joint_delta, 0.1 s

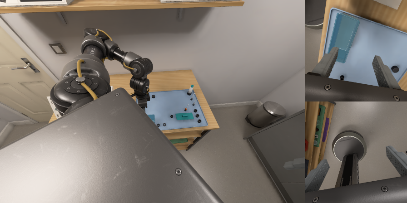R joints 125 33 -105 130 -74 25 -173, 408 -207 413, 0 0 -100, 0 -100 0, 110. L joints 75 71 -100 141 -78 -22 129, 284 394 171, 0 0 -100, 47 88 1, 67. Torso joints 918. Base. Head 52 54. Camera 95 57 754, 37 46 -81, 78 -62 0

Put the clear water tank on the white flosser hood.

R501500501500500502501500 L510446405513547434497500 T499 B500500500 E499500
